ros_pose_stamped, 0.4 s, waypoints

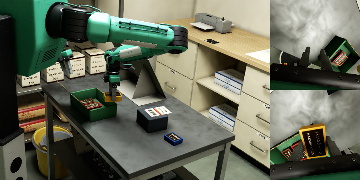R 428 -220 963, 0 0 -100, -78 -63 0, 57. L 543 123 967, 1 -37 -93, 1 -93 37, 26. Base. Camera -1038 -996 1763, 83 37 -42, 43 -90 6
right_pose: {position: {x: 0.4280, y: -0.2203, z: 0.9630}, orientation: {x: -0.903, y: 0.430, z: -0.002, w: 0.002}}
right_gripper: {position: 0.0570}
left_pose: {position: {x: 0.5433, y: 0.1234, z: 0.9671}, orientation: {x: 0.982, y: 0.006, z: 0.004, w: 0.191}}
left_gripper: {position: 0.0265}
base: {forward: 0.0000, left: 0.0000, turn_left: 0.000}

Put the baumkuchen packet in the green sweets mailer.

right_pose: {position: {x: 0.4091, y: -0.1459, z: 0.9442}, orientation: {x: -0.963, y: 0.268, z: -0.001, w: 0.000}}
right_gripper: {position: 0.0545}
left_pose: {position: {x: 0.5434, y: 0.1245, z: 0.9667}, orientation: {x: 0.982, y: 0.006, z: 0.004, w: 0.191}}
